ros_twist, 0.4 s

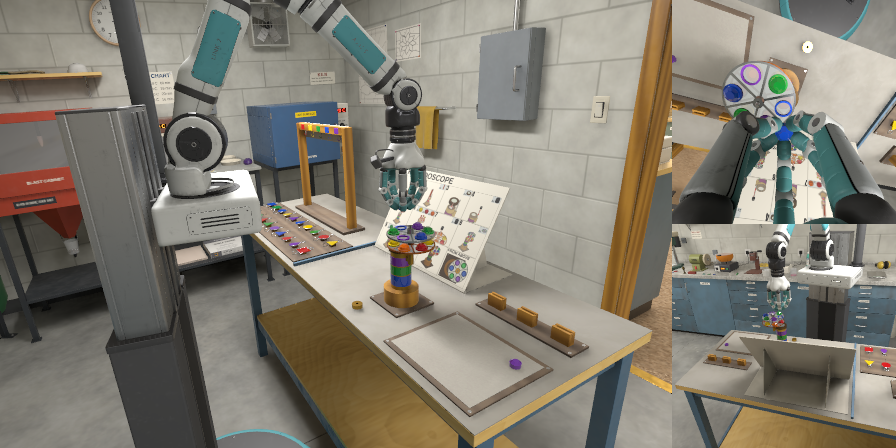R 512 -26 259, 0 0 -100, 42 91 0, 16, tips 0 -18 147, 17 -6 147, 10 13 146, -9 12 146, -15 -5 146. Base. Camera 121 -896 535, 23 92 -32, 96 -26 -6

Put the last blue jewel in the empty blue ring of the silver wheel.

twist: {linear: {x: -0.005, y: -0.005, z: -0.014}, angular: {x: 0.00, y: 0.00, z: 0.00}}
gripper: {position: 0.001}
thumb: {thumb_x: 0.000, thumb_y: 0.000, thumb_z: 0.000}
index: {index_x: 0.000, index_y: 0.000, index_z: 0.000}
middle: {middle_x: 0.000, middle_y: 0.000, middle_z: 0.000}
ring: {ring_x: 0.000, ring_y: 0.000, ring_z: 0.000}
little: {little_x: -0.002, little_y: -0.003, little_z: 0.003}
cmd_vel: {linear: {x: 0.000, y: 0.000}, angular: {z: 0.000}}
